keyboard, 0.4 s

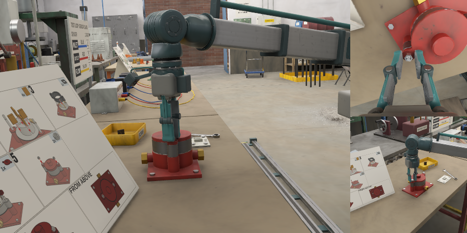R -19 203 837, 0 100 0, 38 0 92, 21. Base. Camera 302, -1 20 98, 100 5 0

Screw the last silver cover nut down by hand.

> q8 x15
